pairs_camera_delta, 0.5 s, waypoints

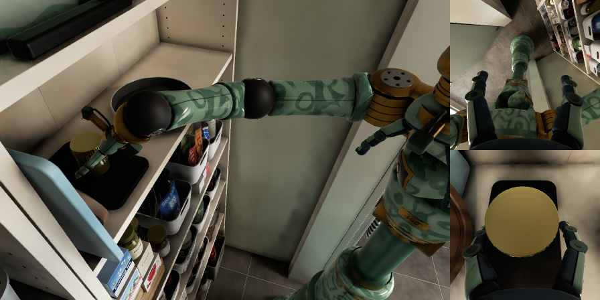R -240 10 507, -74 37 56, 20 -68 71, 80, tips 0 -46 96, 0 45 97. L 198 26 310, -3 72 69, -62 -56 55, 83, tips 0 50 96, 0 -49 97. Camera 1859, 3 -72 -69

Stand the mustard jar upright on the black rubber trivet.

R: position x=+40 y=-5 z=-16 thumb thumb_x=+0 thumb_y=+0 thumb_z=+0 index index_x=+0 index_y=+1 index_z=+0 | L: position x=+0 y=+0 z=+0 rotation rx=+0.0 ry=+0.0 rz=+0.1
